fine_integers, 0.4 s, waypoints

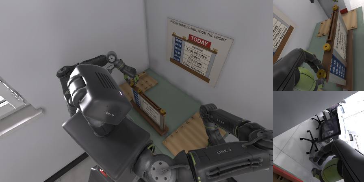R 334 -330 140, -38 5 -92, -32 -95 8, 13, tips 15 33 124, 24 61 125, 6 60 125, -10 40 66, -21 39 60. L 416 264 249, 0 1 -100, -40 92 1, 18, tips 16 -31 124, 24 -65 125, 6 -64 125, -10 -41 57, -21 -41 52. Base. Camera -59 -276 939, 47 50 -73, 63 -77 -12
33352,-32967,13976,30191,-5156,-6088,1273,1510,3292,12414,2376,6088,12511,618,6043,12549,-978,4007,6625,-2147,3919,6001,41634,26386,24942,-6393,30702,133,1808,1563,-3130,12389,2422,-6475,12523,637,-6401,12491,-971,-4088,5744,-2148,-4079,5198,0,0,0

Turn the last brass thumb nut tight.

33396,-32946,13976,30155,-5197,-6114,1276,1520,3264,12421,2370,6148,12546,617,6060,12557,-984,4017,6480,-2130,3921,6011,41808,26308,24830,3528,31179,70,416,1564,-3434,12290,2422,-6278,12422,637,-6204,12392,-979,-4104,5726,-2117,-4080,5180,-8,-18,2
